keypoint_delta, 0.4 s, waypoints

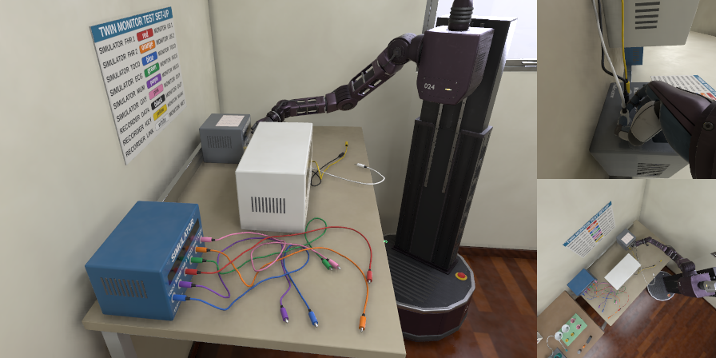R -91 618 1412, -75 65 -8, -14 -28 -95, 3, tips 17 28 91, 16 49 91, 6 38 52, -9 36 46, -18 35 42. Base. Camera 666, -2 49 87, 100 4 0

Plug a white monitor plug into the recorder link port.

R490497489503501525504511533t499521487i504481487m500500500r499500500l500500500 B500500500
